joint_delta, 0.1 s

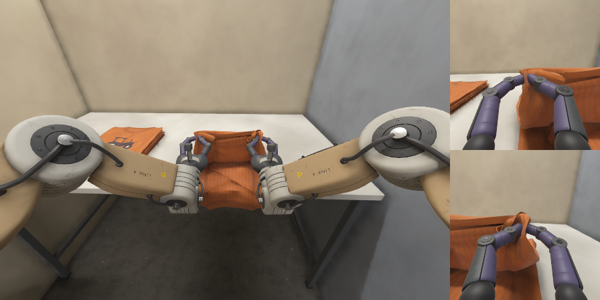R joints 111 -2 -141 87 -39 -84 -90, 655 -124 940, 98 1 21, 1 -100 1, 0, tips 0 -10 144, 0 6 143. L joints 109 -5 -137 82 -45 -83 -89, 657 101 942, 98 1 21, 1 -100 0, 0, tips 0 11 143, 0 -5 142. Torso joints 328. Base. Head 0 31. Camera 135 0 1218, 85 0 -53, 0 -100 0

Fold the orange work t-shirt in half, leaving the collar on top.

R503484477474515527507499t500528482i500462471 L505484473474520530505500t500472483i500535475 B491500500 E500501
